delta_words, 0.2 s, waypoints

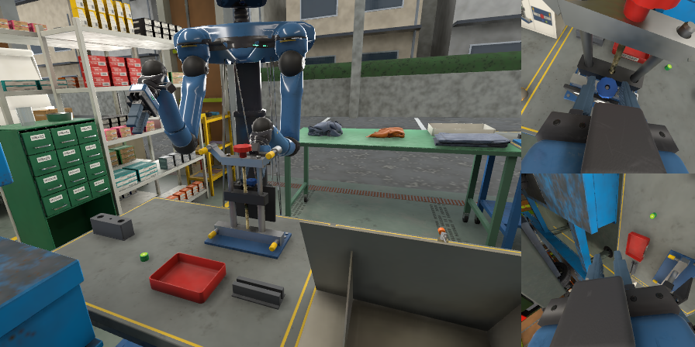R -368 109 814, -10 68 -72, 10 73 68, 22. L -43 297 850, -19 61 -77, -97 -1 24, 44. Base. Camera 1231, -1 31 95, 100 4 0

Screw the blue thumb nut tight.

R right 0 L up 1 ccw 22 tipleft 1 B500500500
